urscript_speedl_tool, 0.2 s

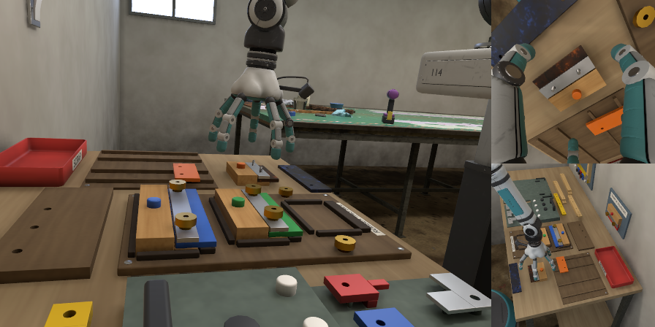R 21 129 734, -4 100 -1, -97 -5 -25, 156, tips 0 -86 147, 82 -26 147, 50 70 147, -50 70 147, -82 -26 147. Base. Camera 195, 2 23 97, 100 -8 0

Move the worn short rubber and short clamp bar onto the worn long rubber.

speedl(in_tool([-0.001, 0.001, 0.015, 0.04, 0.02, 0.00]), a=5)
rq_move(32)
set_thumb([0.000, 0.032, 0.001])
set_index([-0.032, 0.012, 0.001])
set_middle([-0.021, -0.027, 0.002])
set_ring([0.021, -0.030, 0.002])
set_little([0.035, 0.009, 0.001])
set_base([0.000, 0.000, 0.00])
